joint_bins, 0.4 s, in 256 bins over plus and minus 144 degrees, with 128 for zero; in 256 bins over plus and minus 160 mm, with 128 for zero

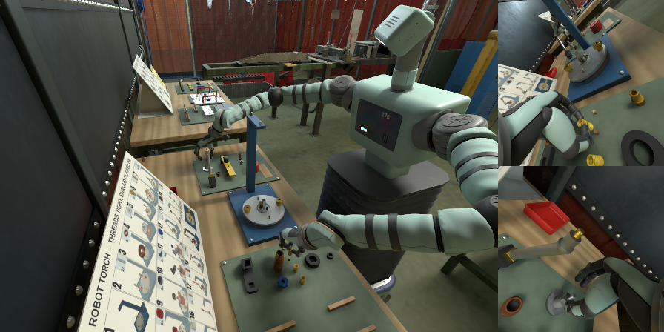R joints 66 60 -59 69 74 -59 56, 667 -360 72, -1 0 -100, 99 -15 -1, 34, tips 12 16 104, 20 62 105, 5 62 105. L joints 76 68 -89 99 107 -31 -14, 518 198 37, 0 0 -100, -51 86 0, 2, tips 15 -27 90, 15 -48 91, 6 -36 56. Torso joints 212. Base. Camera 781 569 624, -28 -79 -55, -95 32 1

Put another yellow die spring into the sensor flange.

128 128 128 128 128 128 128 107 128 128 128 128 128 128 128 128 128 135 124 126 132 119 126 145 0 128 128 128 128 128 128 128 128 127 128 128 128 128
